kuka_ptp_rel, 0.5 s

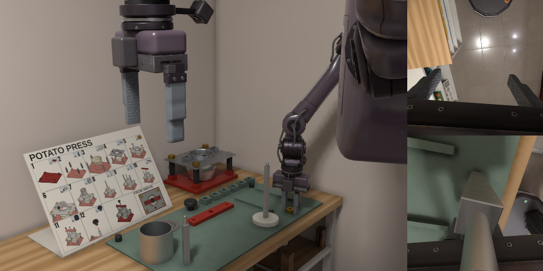R joints 36 86 -91 91 -34 -5 14, 259 -511 22, 0 0 -100, -98 19 0, 26. L joints 167 51 -143 123 -82 41 -165, 377 277 483, 0 0 -100, -78 62 0, 110. Torso joints 926. Base. Camera 147 789 615, 29 -92 -26, -96 -29 -1

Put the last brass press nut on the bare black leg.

R: PTP_REL {A1 1.47, A2 4.03, A3 1.80, A4 4.14, A5 -3.29, A6 0.10, A7 -2.74}
R: GRIP(0.0)
L: PTP_REL {A1 0.08, A2 0.08, A3 -0.03, A4 0.06, A5 -0.05, A6 -0.01, A7 -0.02}
